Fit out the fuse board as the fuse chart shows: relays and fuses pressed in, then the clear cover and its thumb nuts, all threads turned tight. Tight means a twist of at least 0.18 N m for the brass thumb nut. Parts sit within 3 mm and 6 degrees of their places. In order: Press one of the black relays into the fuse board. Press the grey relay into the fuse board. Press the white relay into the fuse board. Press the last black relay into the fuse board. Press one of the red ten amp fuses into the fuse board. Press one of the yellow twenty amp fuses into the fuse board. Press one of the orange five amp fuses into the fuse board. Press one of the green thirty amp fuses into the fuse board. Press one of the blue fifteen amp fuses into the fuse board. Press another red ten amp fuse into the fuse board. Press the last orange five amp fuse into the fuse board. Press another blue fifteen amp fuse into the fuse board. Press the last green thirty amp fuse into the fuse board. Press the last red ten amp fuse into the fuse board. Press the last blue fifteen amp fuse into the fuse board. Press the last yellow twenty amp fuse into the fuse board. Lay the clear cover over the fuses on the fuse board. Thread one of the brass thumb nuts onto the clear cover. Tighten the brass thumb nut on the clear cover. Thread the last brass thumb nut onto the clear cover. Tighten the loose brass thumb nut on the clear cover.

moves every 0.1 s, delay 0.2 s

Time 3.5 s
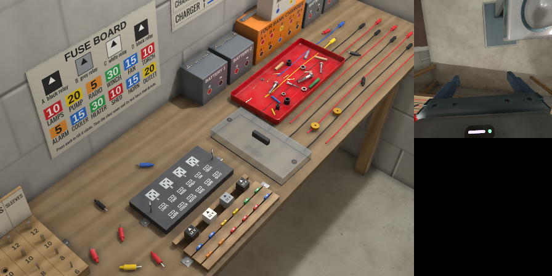C546 R642725436500600499453500412110e663639356

hold
B504500499
B515500497
B529500494
B542500492
B552499489
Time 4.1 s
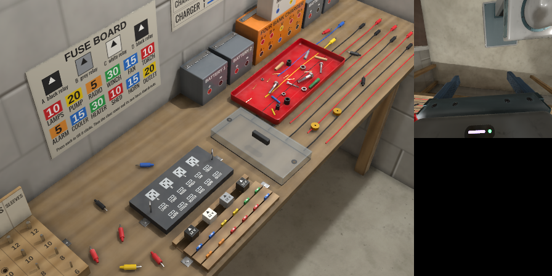C546 R639724438500600500452500412110e661639357

B559499488
B562499488
B561499490
B556499489
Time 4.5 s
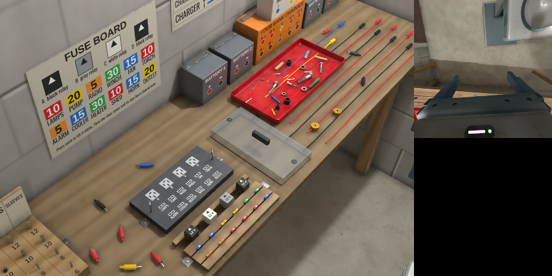C546 R622725450500600500450500414110e643639367

B547500491
B536500494
B522500496
hold
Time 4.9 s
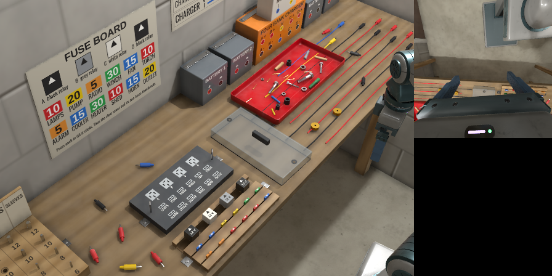C546 R605725463500600499447500415110e623639379

hold
hold
hold
hold
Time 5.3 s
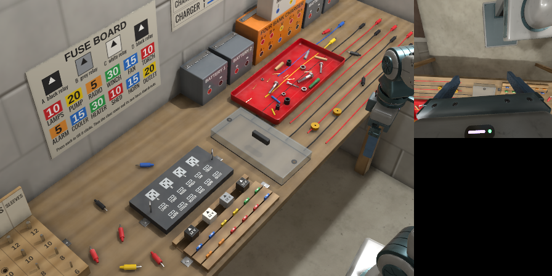C546 R603725464500600499447500415110e618639382

hold
hold
hold
R488500501500494500460
R475500502500489500460
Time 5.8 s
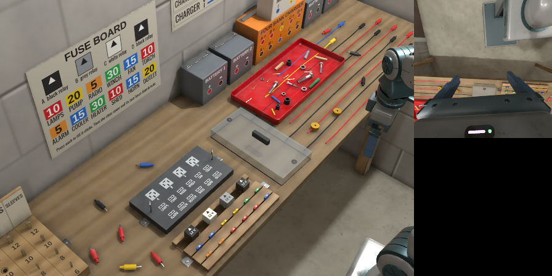C546 R602725464500600499447500415110e619639382

R460500504500486500460
R452500505500486500470
R447500504500486500500
R445500503500486500500
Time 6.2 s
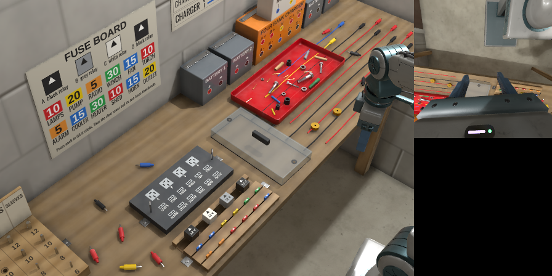C546 R593725465500600499458500409064e616639385

R445500501500486501500
R446500499500487501500
R446500497500487501500
R446500495500486500500
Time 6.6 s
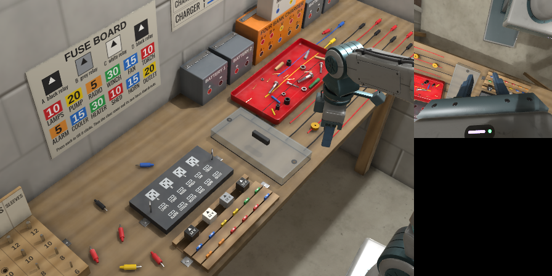C546 R570725466501600499478500402044e608638392

R446500492500486500500
R447500488500486501500
R448500485501486501500
R449501482501487501500
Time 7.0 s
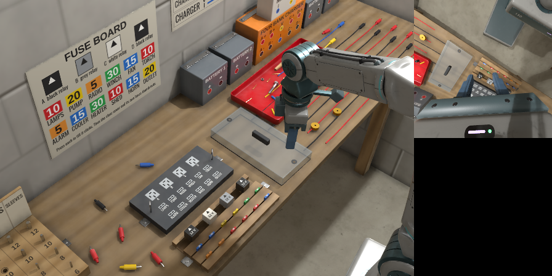C546 R547725464501600499498499400044e597639397

R450503479500487501500
R451504477500486500500
R453506475500486500500
R454510473500486501500
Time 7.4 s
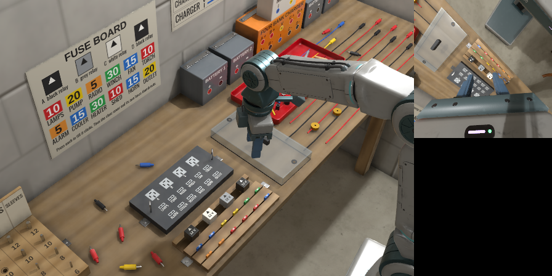C546 R525725456500600500518500402044e588641400

R457516472500487501500
R459521472500487500500
R463527474500486500500
R467534476500486501500
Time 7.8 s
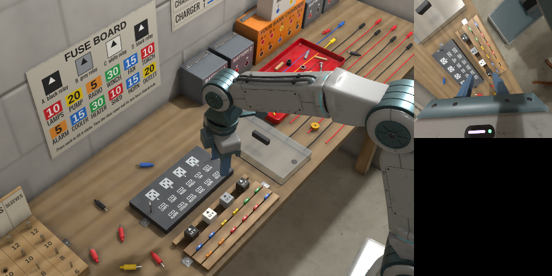C546 R506729444500600500537500407044e577644401

R474541480500486501500
R481547486500486501500
R489550492500487500500
R495550496500487500500
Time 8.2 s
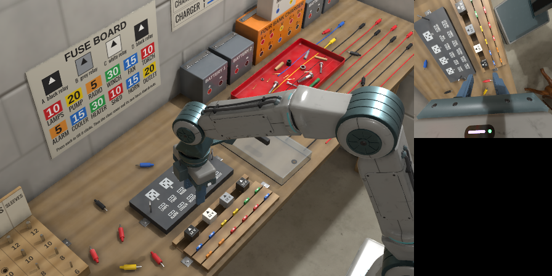C546 R492744434500600500556500417044e566649402

R498542499500486501500
R500532500500487501500e487510506
R500518500500492501500e492506502
R500508500
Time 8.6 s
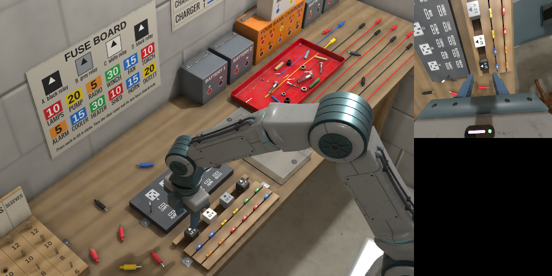C546 R489764431500600500571500430044e556655406

R501502500500500500500
hold
hold
hold
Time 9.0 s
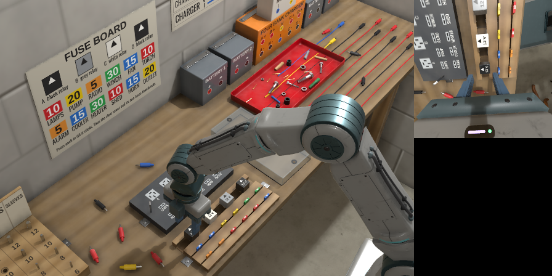C546 R489769431500600500576500435044e554656407

R504508502
R508516504
R507520503
R503519501
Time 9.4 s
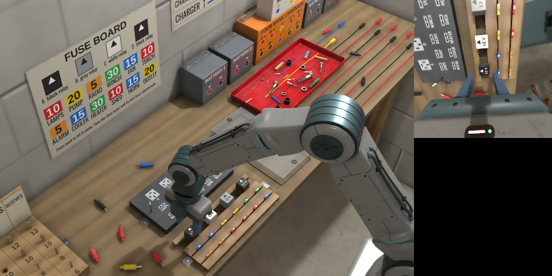C546 R490771432500600500576500435044e554656407

R500516500
R500511500
hold
hold
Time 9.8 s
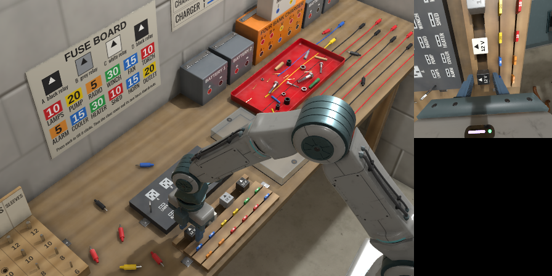C546 R491779433500600500576500435044e551659409

R500500500
hold
R500500500500500500460
R500500500500500500460
R500500500500500500471
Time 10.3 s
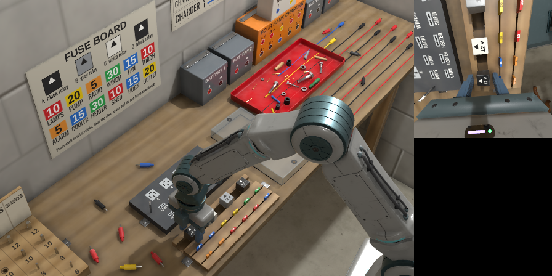C546 R491779432500600500576500435043e550660409

hold
R500498500
R499489502
R495480506
R484481519
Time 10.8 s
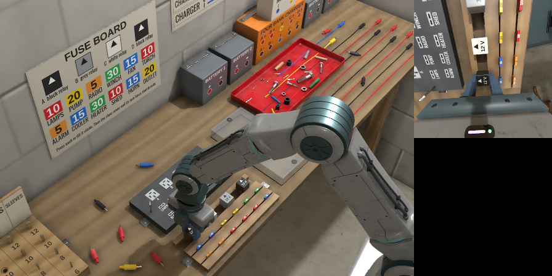C546 R491779432500600500576500435027e550659409

R472489533
R466497541
R465499542
R465499542
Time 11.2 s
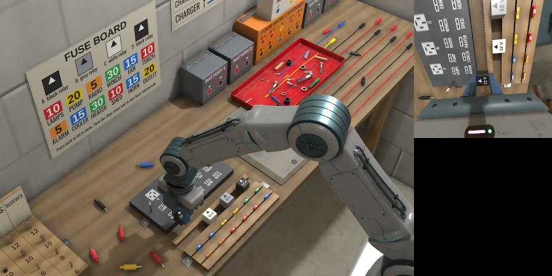C546 R482772442500600500576500435027e549661412

R466500541
R472501534
R480502524
R489503512
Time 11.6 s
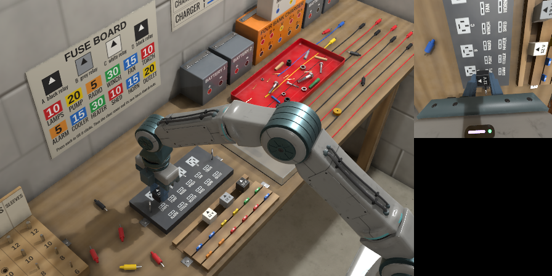C546 R468772459500600500576500435027e540675422

R496504504
R499503501
R500501500
hold
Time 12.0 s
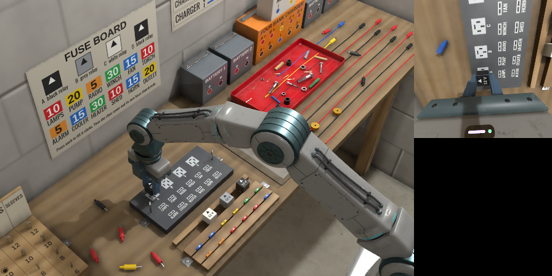C546 R464774464500600500576500435027e536682426

hold
R500501500
R500504500
R500508500
R501511500
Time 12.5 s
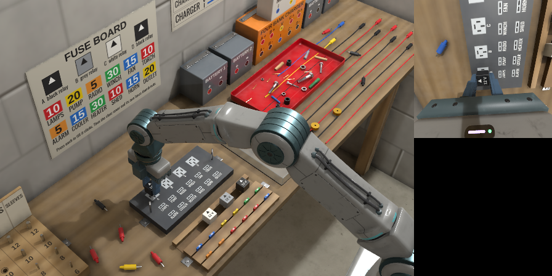C546 R463774464500600500576500435027e536682426

R501513500
R500515500
R500514500
hold
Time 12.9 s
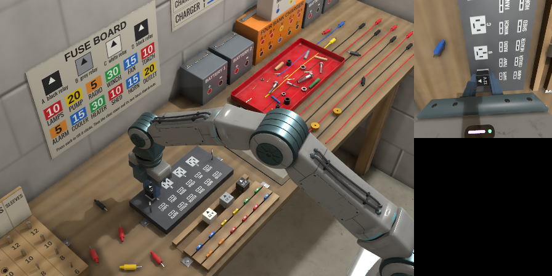C546 R464777464499600500576501435027e535683426

hold
R500504500
R500499500
R500498500
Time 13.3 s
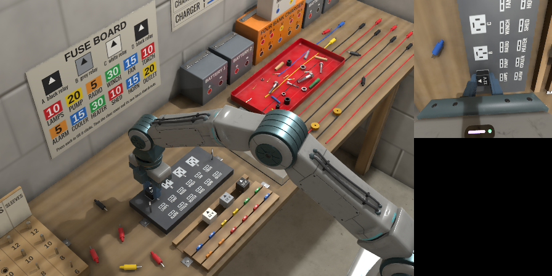C546 R464778464500600500576501435027e535684426

hold
hold
R500498500500500500517
hold
hold
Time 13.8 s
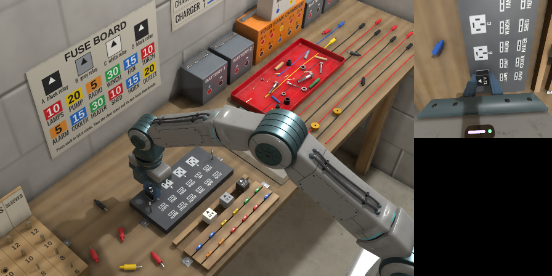C546 R464778464500600500576500435027e535684426

hold
R501494500
R501483500
R513480499e510482493
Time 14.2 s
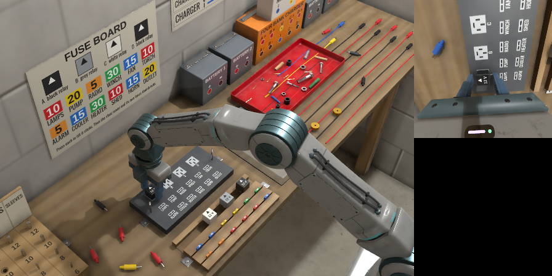C546 R464777464500600500576500435044e535683426

R532488496
R547495495
R552498494
R553500494
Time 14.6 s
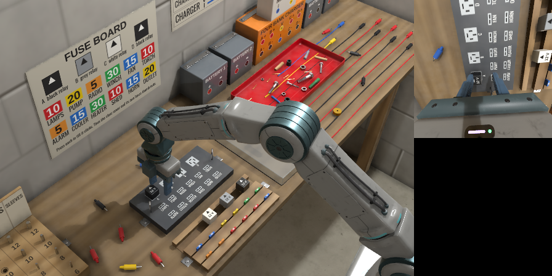C546 R472771463500600500576501435044e540676424

R553500494
R553500495
R552501495
R546501494
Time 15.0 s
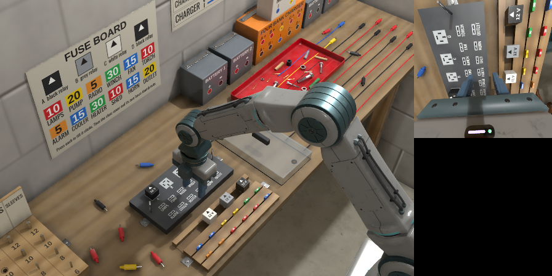C546 R495771461499600500576501435044e553662421

R536502496
R523503498
R509504499
hold
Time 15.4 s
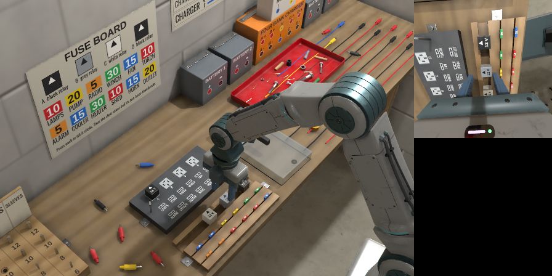C546 R513772459499600500576501435044e564654419

R500501500
hold
hold
hold
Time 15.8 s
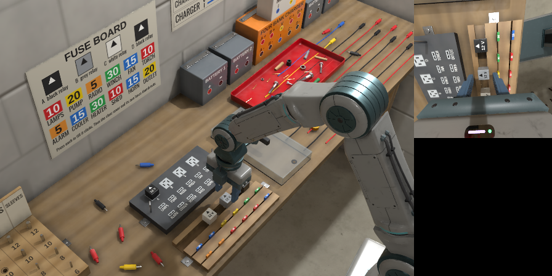C546 R514773459500600500576500435044e565654419

R500509499
R500518499
R500518499
R500511500
R500505500
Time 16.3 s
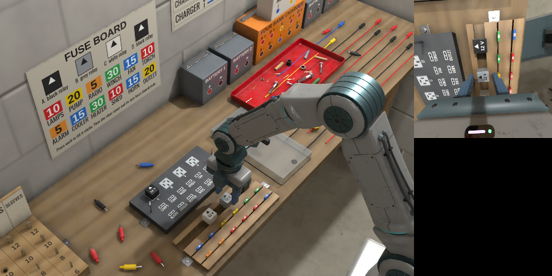C546 R514776459500600500576500435044e563655421

R500502500
hold
hold
R500500500500500500460
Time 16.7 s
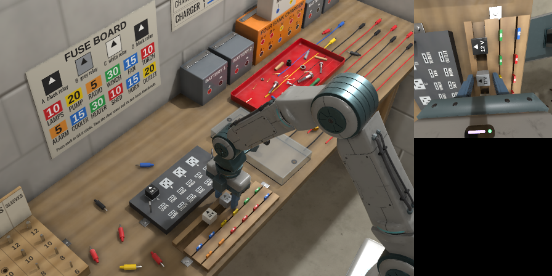C546 R514780459500600500576500435044e562657422

R500500500500500500460
R500500500500500500473
hold
R500498501
R497488501
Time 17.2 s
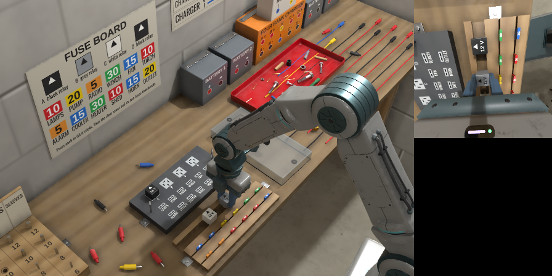C546 R514779459500600500576500435027e562657422

R492479503
R475482509
R457491517e476517506
R447498520
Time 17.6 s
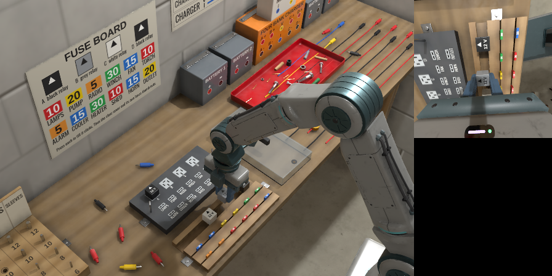C546 R511774460500600500576500435027e563655420

R446500520
R447500521
R448500520
R456501516
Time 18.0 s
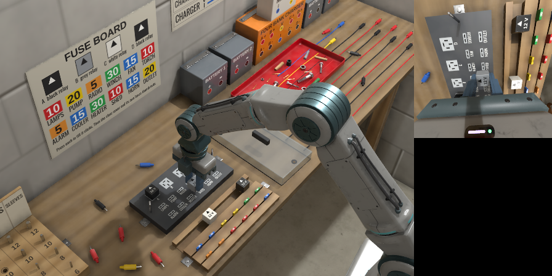C546 R489772468500600500576500435027e552665424

R468501512
R483503507
R494504502
R500503500
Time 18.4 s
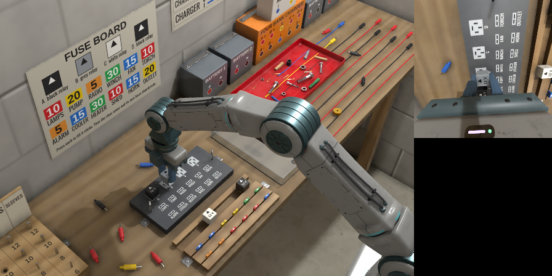C546 R473773474500600500576500435027e541678429

hold
hold
hold
R500501500
R500503500
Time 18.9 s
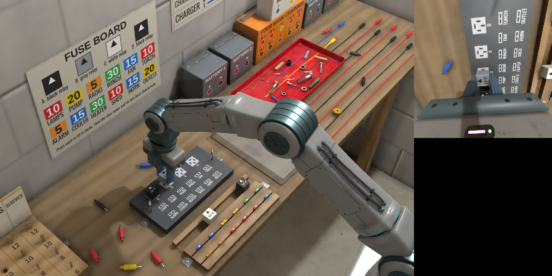C546 R472774474500600500576500435027e540680430

R500508500
R500511500
R500514500
R500515500
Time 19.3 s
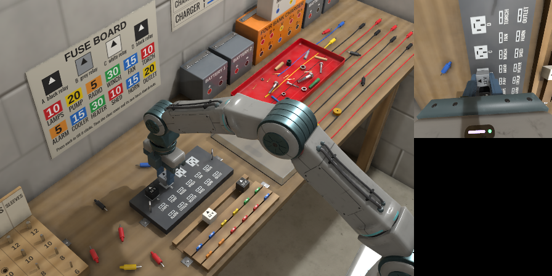C546 R472776474500600500576500435027e540681430

R500514500
hold
hold
R500504500
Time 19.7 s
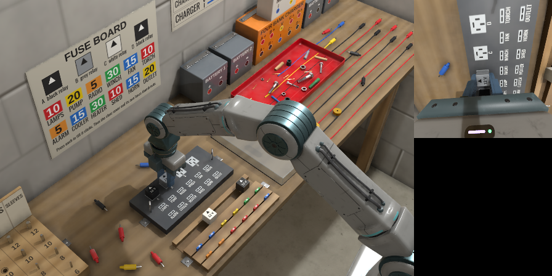C546 R472778474500600500576501435027e539682431

R500499500
R500498500
hold
hold
R500498500500500500517
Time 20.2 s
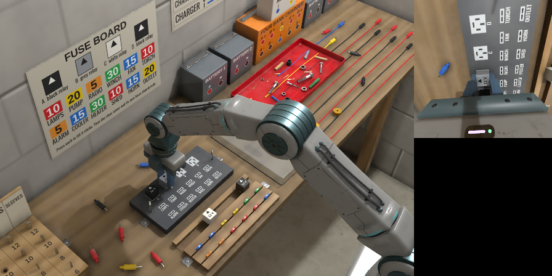C546 R472778474500600500576500435027e539681431

hold
hold
R500500500
R500494500
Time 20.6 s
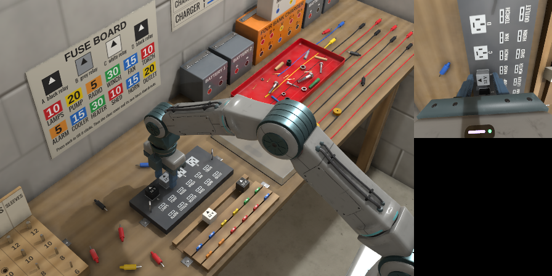C546 R472778474500600500576500435044e539681431

R501483499
R511480490
R525487475
R536495464
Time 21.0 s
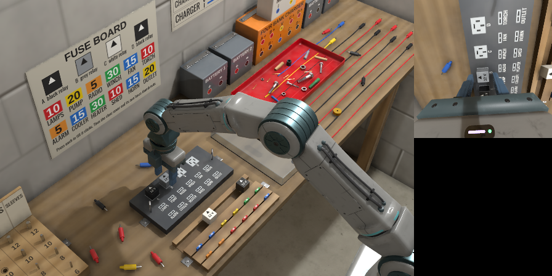C546 R473773474500600500576500435044e540680430

R540498462
R540500462
R539501462e523472476
R535501465
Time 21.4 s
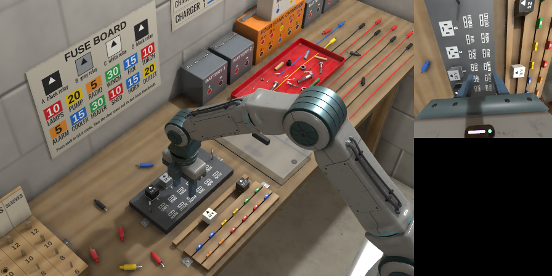C546 R488771459499600500576501435044e550665422

R528502473
R518503483
R508504493
hold
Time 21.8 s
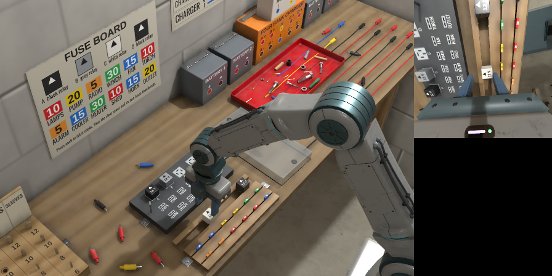C546 R502772446499600500576501435044e559655414

R500502500
hold
hold
hold
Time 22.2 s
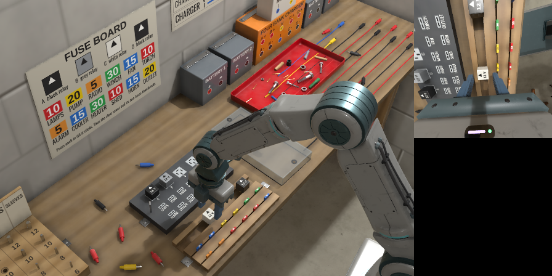C546 R503773445500600500576500435044e560655413

R500509500
R499517500
R499517501
R500512501
hold
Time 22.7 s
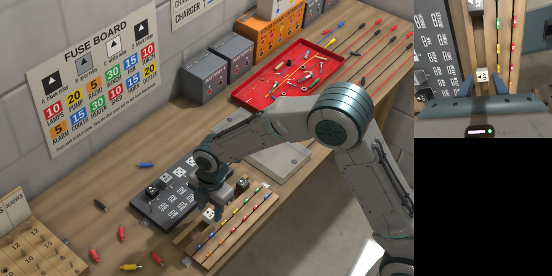C546 R503776445500600500576500435044e558656414

R500502500
hold
hold
R500500500500500500460
R500500500500500500460
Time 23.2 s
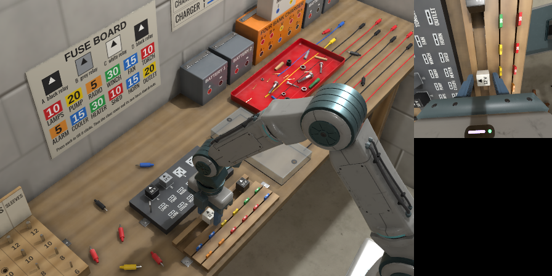C546 R502779446500600500576500435044e556658415

R500500500500500500471
hold
R500498500
R500487501
R497477506
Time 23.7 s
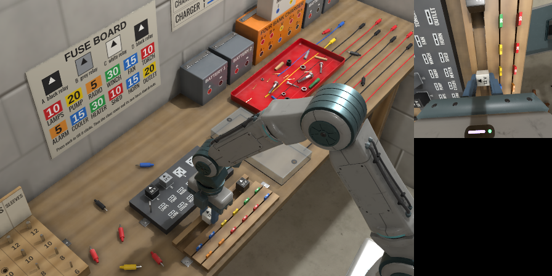C546 R502779445500600500576500435027e556658415

R488481524
R478492542
R473500551
R473500551
